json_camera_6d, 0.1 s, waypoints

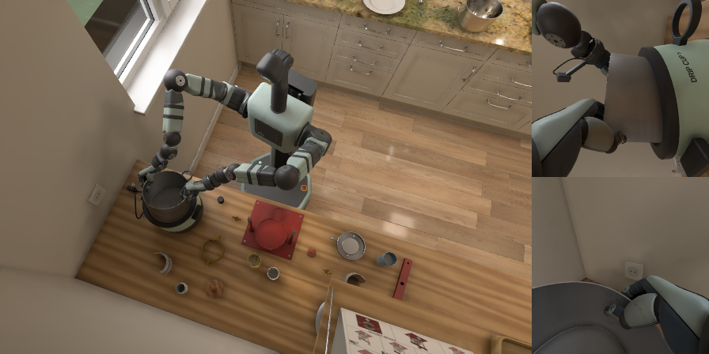R -517 52 1379, -8 95 30, -99 -11 7, 0, tips 20 33 104, 19 41 103, 5 41 103, -8 36 47. L -335 99 1357, -43 84 34, 90 37 23, 0, tips 3 -38 101, 19 -42 104, 6 -46 104, -8 -37 47. Base. Camera 1527, 0 -38 -93
{"right": {"position": [-0.517, 0.052, 1.379], "rotation": [-0.101, 0.296, -0.950, -0.991, -0.109, 0.071], "gripper": 0.000, "thumb": [0.020, 0.033, 0.104], "index": [0.019, 0.041, 0.103], "middle": [0.005, 0.041, 0.103], "ring": [-0.008, 0.036, 0.047]}, "left": {"position": [-0.335, 0.099, 1.357], "rotation": [-0.071, -0.402, 0.913, 0.901, 0.367, 0.232], "gripper": 0.000, "thumb": [0.003, -0.038, 0.101], "index": [0.019, -0.042, 0.104], "middle": [0.006, -0.046, 0.104], "ring": [-0.008, -0.037, 0.047]}, "base": [0.000, 0.000, 0.000]}

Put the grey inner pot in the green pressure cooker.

{"right": {"position": [-0.523, 0.056, 1.382], "rotation": [-0.106, 0.299, -0.948, -0.991, -0.114, 0.075], "gripper": 0.001, "thumb": [0.023, 0.081, 0.059], "index": [0.014, 0.018, 0.088], "middle": [0.003, 0.019, 0.085], "ring": [-0.008, 0.037, 0.047]}, "left": {"position": [-0.341, 0.103, 1.359], "rotation": [-0.067, -0.407, 0.911, 0.903, 0.364, 0.229], "gripper": 0.000, "thumb": [0.023, -0.081, 0.061], "index": [0.012, -0.017, 0.087], "middle": [0.003, -0.023, 0.087], "ring": [-0.009, -0.035, 0.047]}, "base": [0.000, 0.000, -0.001]}
